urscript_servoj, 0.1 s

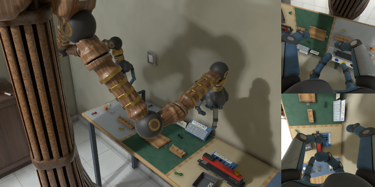R joints 46 34 -63 97 42 -99 47, 698 -191 314, 11 24 -97, 94 -34 3, 0, tips 0 -37 174, 89 0 178, 0 -26 114, -89 0 178. L joints -66 -47 44 147 34 -91 38, 344 217 314, 17 -21 -96, -98 7 -19, 20, tips 0 42 179, 90 0 179, 0 3 157, -90 0 179. Torso joints 671. Base. Camera 60 -1206 1059, 22 85 -48, 97 -26 -2
servoj([0.8057, 0.6011, -1.0979, 1.7009, 0.7397, -1.7285, 0.8234]) # right
rq_move(255) # right
set_thumb([0.000, -0.037, 0.174]) # right
set_index([0.089, 0.000, 0.178]) # right
set_middle([0.000, -0.026, 0.114]) # right
set_ring([-0.089, 0.000, 0.178]) # right
servoj([-1.1486, -0.8239, 0.7644, 2.5711, 0.5972, -1.5878, 0.6641]) # left
rq_move(229) # left
set_thumb([0.000, 0.042, 0.179]) # left
set_index([0.090, 0.000, 0.179]) # left
set_middle([0.000, 0.003, 0.157]) # left
set_ring([-0.090, 0.000, 0.179]) # left
set_torso([0.671])
set_base([0.000, 0.000, 0.0000])

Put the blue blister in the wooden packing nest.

servoj([0.8037, 0.6038, -1.0963, 1.6930, 0.7405, -1.7240, 0.8204]) # right
rq_move(254) # right
set_thumb([0.000, -0.034, 0.171]) # right
set_index([0.090, 0.000, 0.179]) # right
set_ring([-0.090, 0.000, 0.179]) # right
servoj([-1.1544, -0.8169, 0.7684, 2.5671, 0.5961, -1.5928, 0.6652]) # left
rq_move(239) # left
set_middle([0.000, 0.012, 0.147]) # left
set_base([-0.043, 0.018, 0.1093])
